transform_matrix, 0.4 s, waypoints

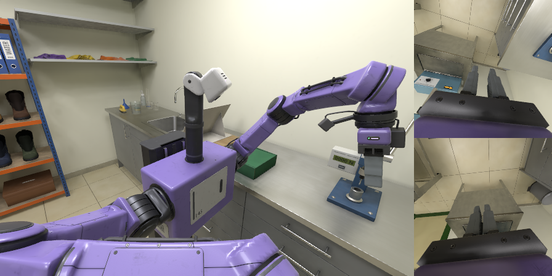R 477 -261 133, 25 -1 -97, 0 100 -1, 9. L 526 100 344, 26 0 -97, 0 100 0, 24. Base. Camera 472 -420 579, -60 70 -37, 75 66 2
right matrix: -0.967 -0.001 0.254 0.477 -0.002 1.000 -0.006 -0.261 -0.254 -0.007 -0.967 0.133; gripper: 0.009
left matrix: -0.966 -0.004 0.257 0.526 -0.003 1.000 0.002 0.100 -0.257 0.002 -0.966 0.344; gripper: 0.024
base: 0.000 0.000 0.000

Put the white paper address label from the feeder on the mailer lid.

right matrix: -0.966 -0.001 0.257 0.475 -0.002 1.000 -0.006 -0.262 -0.257 -0.006 -0.966 0.134; gripper: 0.010
left matrix: -0.966 -0.003 0.260 0.524 -0.003 1.000 0.003 0.100 -0.260 0.002 -0.966 0.345
base: -0.098 0.001 -0.018
